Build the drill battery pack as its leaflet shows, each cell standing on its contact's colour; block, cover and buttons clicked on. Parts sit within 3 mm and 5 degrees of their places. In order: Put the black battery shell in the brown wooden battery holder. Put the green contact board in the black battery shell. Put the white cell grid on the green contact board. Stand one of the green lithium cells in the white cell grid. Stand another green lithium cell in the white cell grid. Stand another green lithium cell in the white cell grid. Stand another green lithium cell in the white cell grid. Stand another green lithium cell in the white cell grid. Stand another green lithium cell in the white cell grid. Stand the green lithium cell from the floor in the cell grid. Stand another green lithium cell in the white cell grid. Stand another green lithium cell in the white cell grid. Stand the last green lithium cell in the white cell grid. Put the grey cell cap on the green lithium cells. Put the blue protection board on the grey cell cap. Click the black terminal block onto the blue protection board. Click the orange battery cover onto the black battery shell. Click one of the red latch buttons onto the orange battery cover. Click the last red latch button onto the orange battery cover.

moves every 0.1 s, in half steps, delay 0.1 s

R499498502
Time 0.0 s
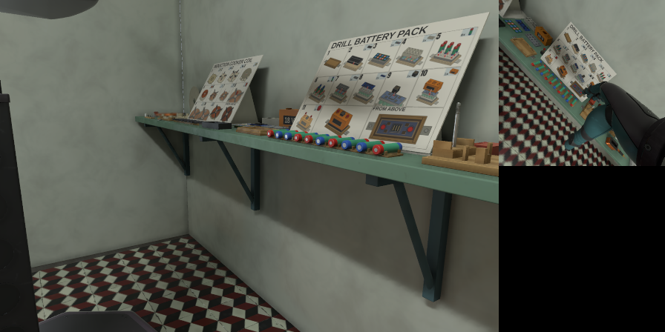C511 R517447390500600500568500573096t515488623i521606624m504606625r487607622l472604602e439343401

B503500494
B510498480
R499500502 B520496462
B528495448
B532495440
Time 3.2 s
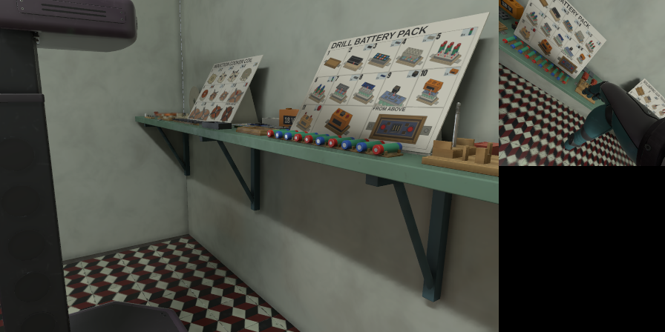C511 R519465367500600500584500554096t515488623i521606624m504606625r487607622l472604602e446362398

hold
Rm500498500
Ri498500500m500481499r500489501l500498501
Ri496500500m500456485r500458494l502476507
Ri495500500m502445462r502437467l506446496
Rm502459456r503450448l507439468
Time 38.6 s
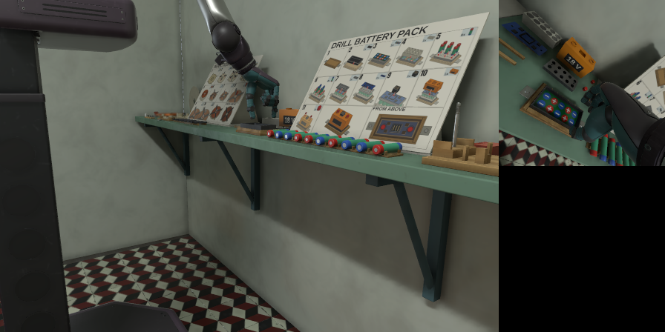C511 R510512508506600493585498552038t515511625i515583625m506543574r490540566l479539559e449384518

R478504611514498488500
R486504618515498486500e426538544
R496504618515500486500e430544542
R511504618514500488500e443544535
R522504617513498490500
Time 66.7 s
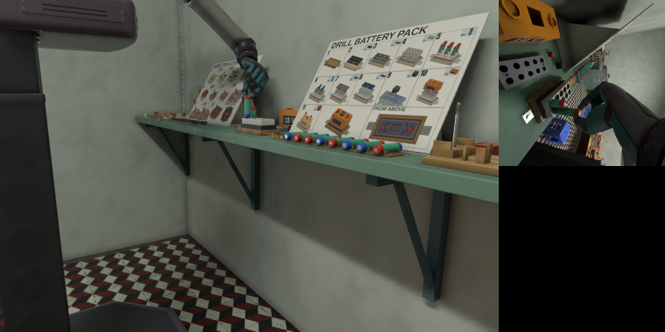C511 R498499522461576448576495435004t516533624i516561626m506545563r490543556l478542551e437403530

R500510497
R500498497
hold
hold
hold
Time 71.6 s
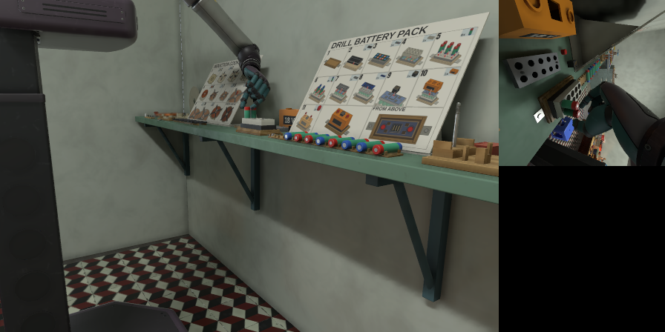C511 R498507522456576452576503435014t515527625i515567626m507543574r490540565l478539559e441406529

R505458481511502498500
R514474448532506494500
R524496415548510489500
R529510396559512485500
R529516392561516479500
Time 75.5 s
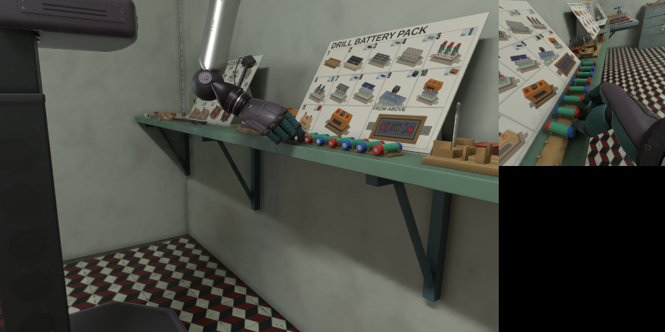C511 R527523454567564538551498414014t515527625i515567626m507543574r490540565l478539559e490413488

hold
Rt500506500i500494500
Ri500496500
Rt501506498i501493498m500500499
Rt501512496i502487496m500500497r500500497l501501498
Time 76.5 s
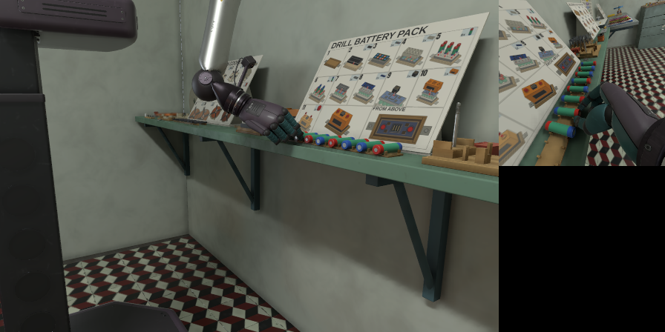C511 R527523454567564538551498414004t515533624i516560625m507544570r491540561l479540556e490413488

hold
Rm500500497r500501497l500501498
R498488499
R498468499t502517495m500500497r500501498l500501498
R497448510501494508500e484428505
R494438531502486527500m500501498r499501498l500501498
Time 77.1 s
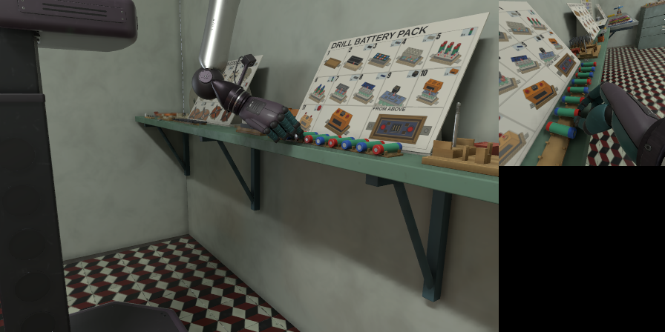C511 R527521454567564538551498414004t515533624i516560625m507544565r490541558l478541553e490411488

R490436553505476544500
R486436562503470555500
R484436568498464559500
R482438570492462560500
R483442572485460556500
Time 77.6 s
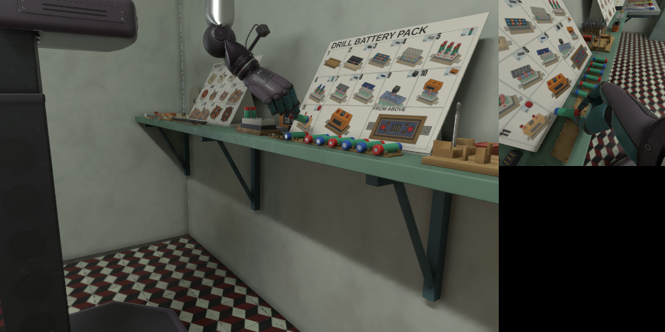C511 R524509465538579548562516424005t515533624i516560625m507545564r490542556l478542551e481381483

R485448576477460553500
R485454579470460550500
R484458581465460546500
R483464582459462541500
R482470584452464537500e459504564
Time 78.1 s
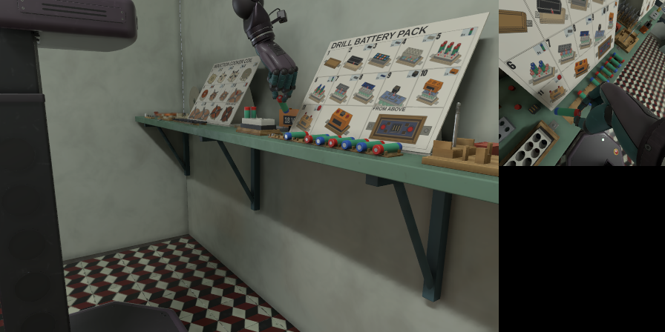C511 R519499481491592537573532439005t515533624i516560625m507545564r490542556l478542551e466363481

R480476585447466530500e461520581
R478482586443466522500e460536593
R476488585441468515500
R474494588437472510500
R474498588436476502500
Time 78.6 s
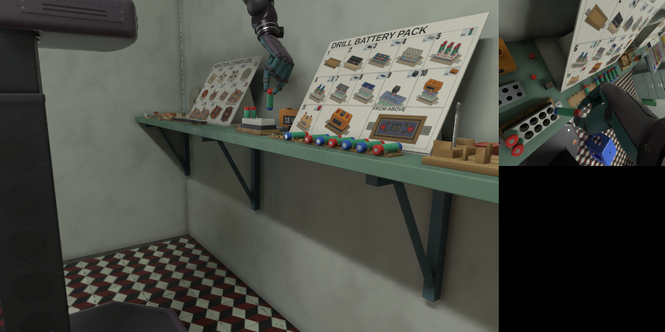C511 R514494498466594494581526447005t515533624i516560625m507545564r490542556l478542551e457367498

R472504587434478495500
R473514575442482491500t503516495m500500499r500501500
R478528559454486491500
R485530536470492493500
R492522517
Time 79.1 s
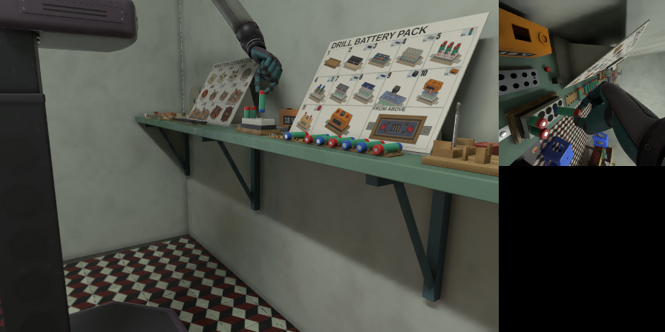C511 R509496514472581449589502454005t516533624i516560625m507545563r490543556l478542551e446386520

R498508503494498498500
hold
hold
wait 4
R499500494
hold
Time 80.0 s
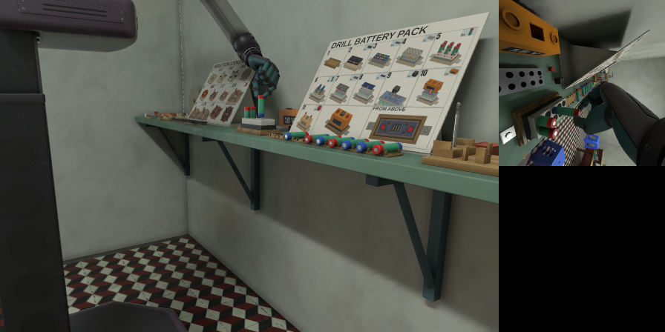C511 R508498516475578443590497456005t516533624i516560625m507545563r490543556l478542551e445392523

hold
R500498497
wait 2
R498498499499500502500
R498498499496500502500
R498502499
R498504499
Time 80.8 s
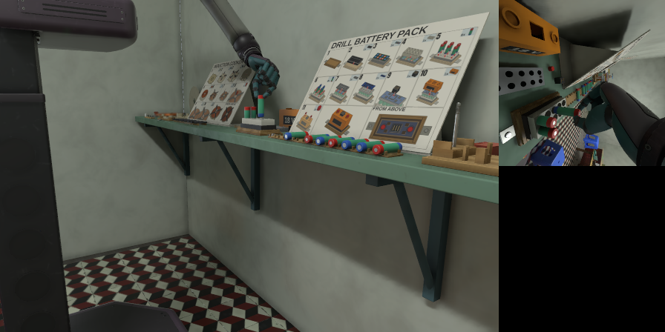C511 R508498516474577442590497456005t516533624i516560625m507545563r490543556l478542551e445392523

R498506499
R500508497
R500510497
R500512497
R500510497
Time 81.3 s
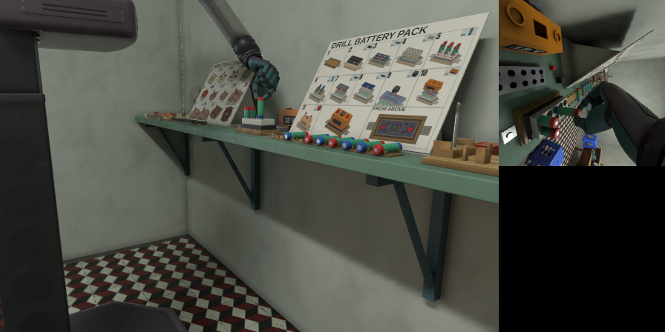C511 R508500516474577441590497456005t516533624i516560625m507545563r490543556l478542551e445394524

R500506497
hold
hold
hold
R500508497
R500518497
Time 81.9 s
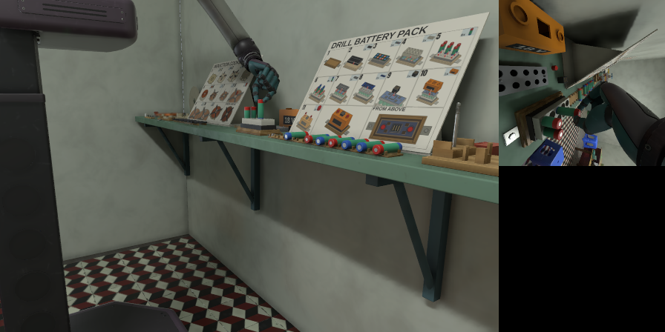C511 R508502516474577441590497456005t516533624i516560625m507545563r490543556l478542551e446395524

R500528497
R498528496t502513496i501488496
R498520496t500504499i500496499
R498508499500500500500t500499500i500501500
Rt500497500i500503500
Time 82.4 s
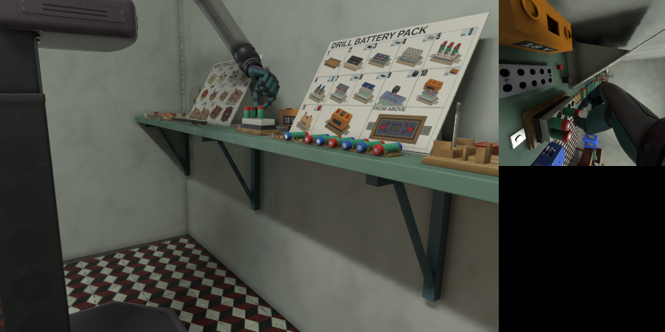C511 R508507516474577441590497456005t516533624i516561626m507545563r490543556l478542551e446399525

Rt500495500i500505500
Rt500495500i500505500m500499505r500500503l500498504
Rm500499504r500499504l500499503
Rt499499500i499501500m500500506r500498507l501498506
Rm499500506r500499504l501500503
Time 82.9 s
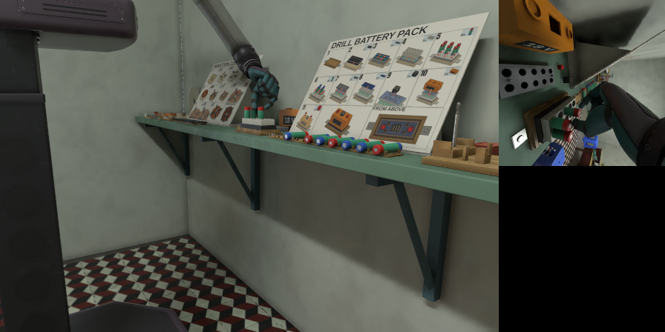C511 R508507516474577441590497456013t516527625i516566626m507544565r490543558l478541553e446399525

Rm499500503r500501503l500500503
Rm500500502r500500502l500500502
Rm500500502r500500502
Rm500500503
Rr500499501l501500501
Rm500500502r500499501
R500486497
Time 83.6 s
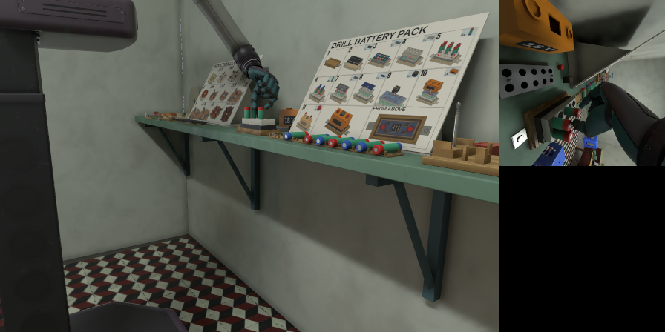C511 R508507516474577441590497456014t515526625i515567626m506543573r490541565l479540559e446399525

R500462497r500500501
R505456481510502503500r500500501l500499501
R512472451528508506500
R519496422547514508500
R524510405558516506500
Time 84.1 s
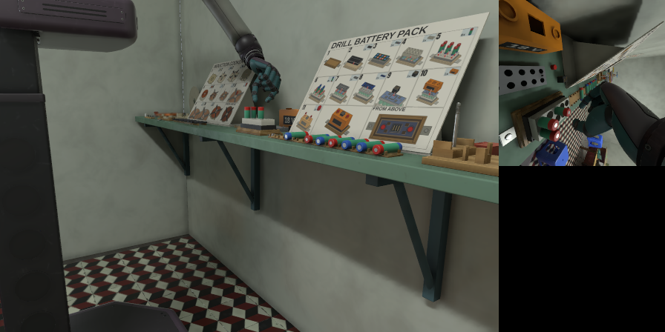C511 R509502512471581449589503454014t515526625i515567626m506543574r490540566l479539560e447392522

R525512401563518503500
R523514400564522496500
R522514399563524490500
R522516399560526483500
R519516399557528478500
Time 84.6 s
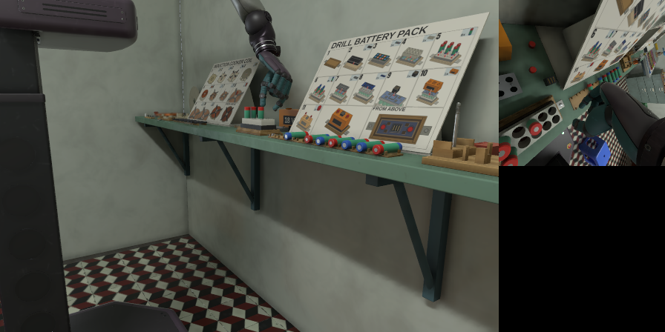C511 R514506493468595495581525447014t515526625i515567626m506543574r490540566l479539560e460375504

R518516400555530471500
R517516402550532467500
R517516402545532461500
R517518405538534456500e556534452
R513520407533536453500e558554474
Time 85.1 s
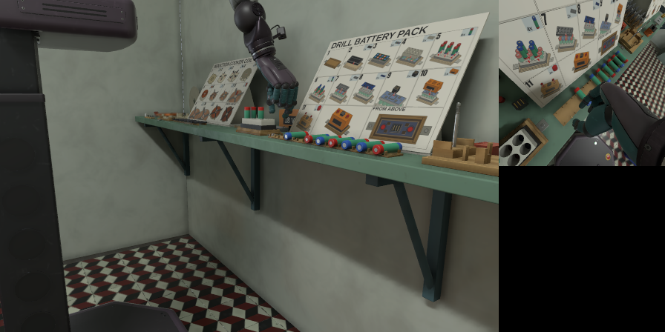C511 R519510473494593536575528440014t515526625i515567626m506543574r490540566l479539560e473371483

R512520411529536449500e559574492
R512520411523536447500e562592494
R514520412514536445500
R514520412508538443500
R512520421504536445500
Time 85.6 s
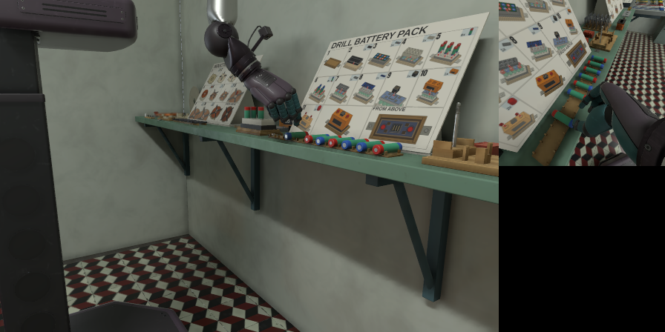C511 R524514454538579547565513425014t515526625i515567626m506543574r490540566l479539560e485387480

R509518432501532453500
R506512449499522464500
R502506471
hold
R500500497501502498500
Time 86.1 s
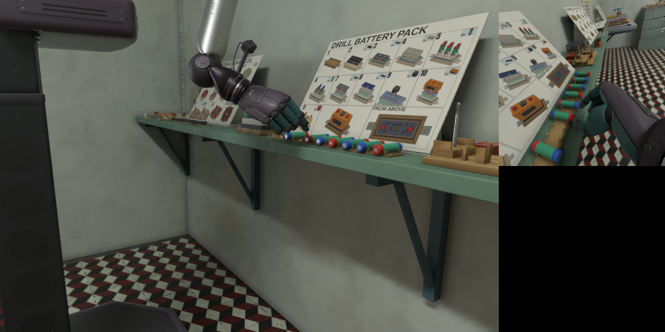C511 R527516442566565538552498414014t515527625i515567626m506543574r490540566l479539560e493407478

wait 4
R497500500
hold
hold
R508512506
R519526515
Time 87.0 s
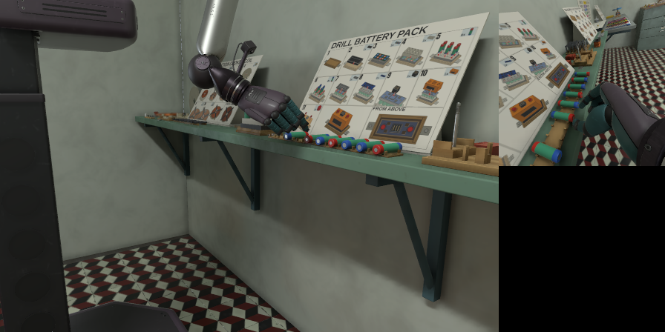C511 R527517442566564538551498414014t515527625i515567626m506543574r490540566l479539560e493407478

R527536518
R527536518
R517524510498502499500
R508512506
hold
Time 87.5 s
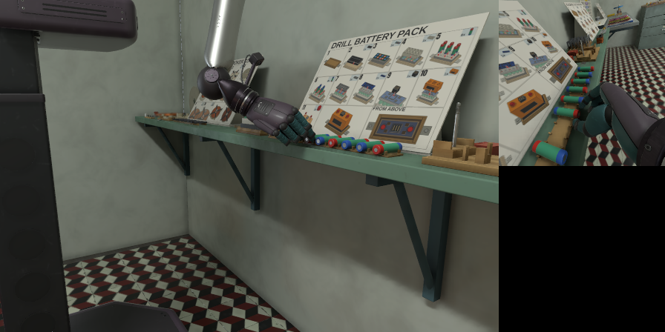C511 R532523445567564538551498414014t515527625i515567626m506543574r490540566l479539560e494412479

R500500500t500506500i500494500
hold
Rt500506500i501493500
Rt500505500i501495500
Rt501506498i501493498m500500499r500500499l500501499
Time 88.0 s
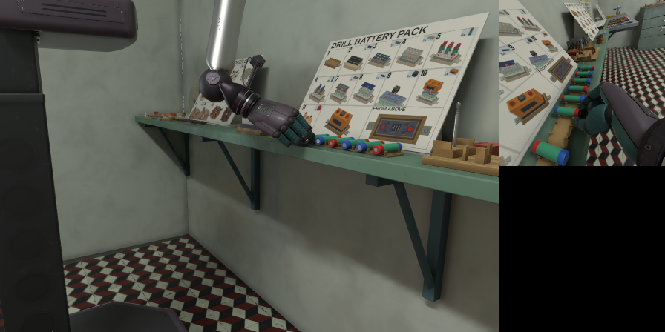C511 R532523446567564537550497414007t515531625i515562626m506543574r490540566l479539560e494413480

Rt501512496i502488495m500500497r500500497l501500497
Rt501514495i502486494
Rt501515495i502486495m500500497r500500497l501500497
Rt502515495i502486495m500500497r500500497l501500497
Rm500500497
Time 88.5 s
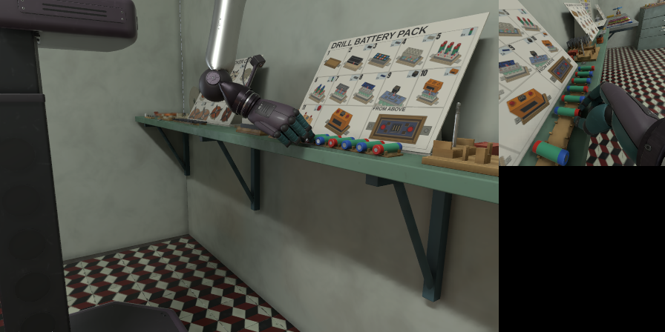C511 R532523446567564537550497414004t515532624i516560625m506544571r490540563l479539557e494412480

Ri503485495m500500497r500500497l500500498
Rm500500497l500500498
Rm500500497r500501497l500500498
R498488499
R498466499m500500497r500501498l500501498e491470508
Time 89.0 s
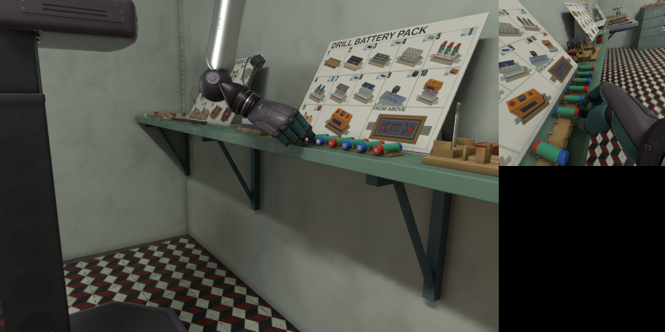C511 R532523446567564537550497414004t515533624i517560625m507544567r490540559l479539553e494412480

R495452514502494511500
R485448539501486528500
R477452563501480546500m500501498r499501499l500501499
R471452578496476558500
R469452584491472561500
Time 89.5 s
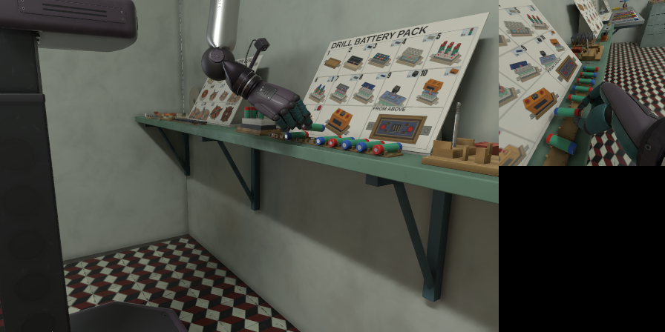C511 R530516451555572541555505417004t515533624i517560625m507544563r490541557l479540551e489397481

R468452589486470562500r500501499l500501500
R470454590478470561500
R470454593472470559500
R469454594466470557500
R466454597460472553500
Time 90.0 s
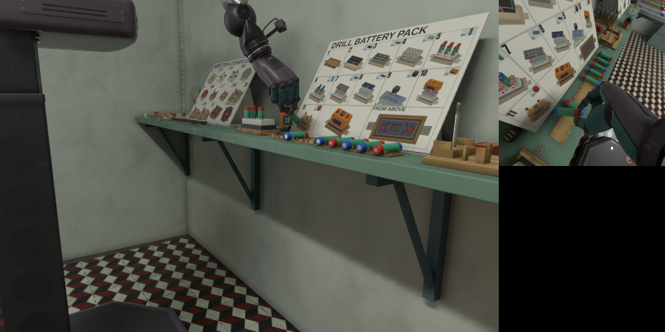C511 R522507470509592538565523427005t515533624i517560625m507545562r490543556l478542551e471372486

R466456597455474546500t503515495i501485495e415500592
R465456602449476541500
R465456602445478536500
R464456603439480531500
R461458604436482524500
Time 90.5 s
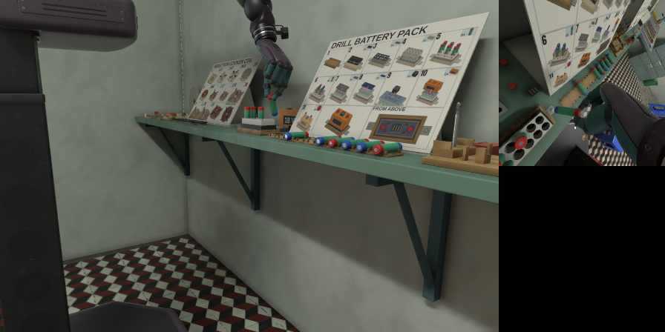C511 R514498490472596504569523432005t516533624i515561626m507545562r490543556l478542551e453371505

R460460605433486519500
R462470597438490513500
R467484580448492509500
R476496555464496505500
R487500528480498503500
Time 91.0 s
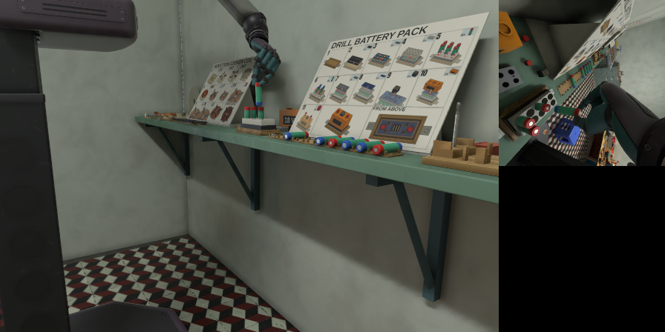C511 R505490510461582459574502433005t516533624i515561626m507545562r490543556l478542551e442386522

hold
hold
Rt501514495
hold
hold
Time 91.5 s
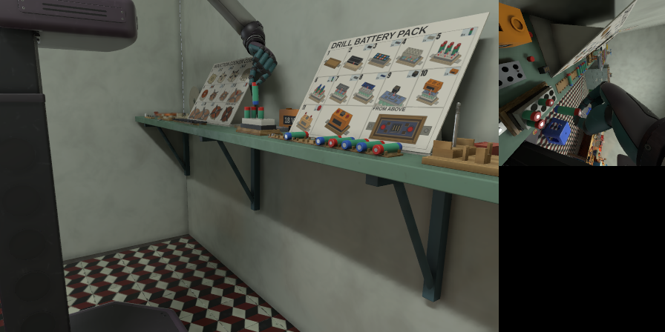C511 R504489513460578452575497434005t516533624i515561626m507545562r490543556l478542551e441391524

hold
R501500496
hold
hold
R501498496t500514495i503484494
hold
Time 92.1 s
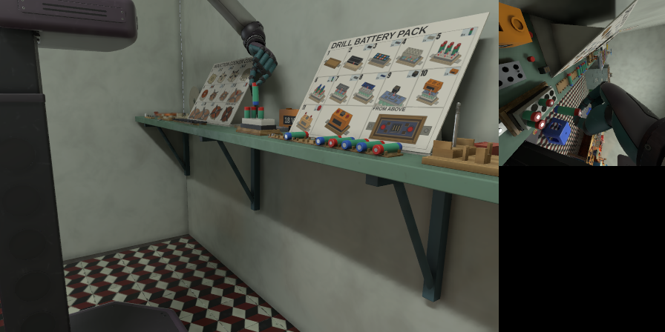C511 R504490513460578452575497434005t516533624i515561625m507545562r490543556l478542551e441391524

hold
R498504496499500502500
R498510496498500506500
R498524496
R498534496
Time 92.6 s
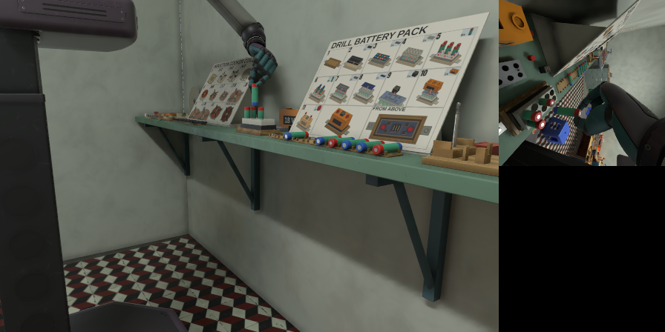C511 R504491513459577451575498434005t516532624i516560625m507545562r490543556l478542551e442392524

R498542499
R498542499
R500530497
hold
hold
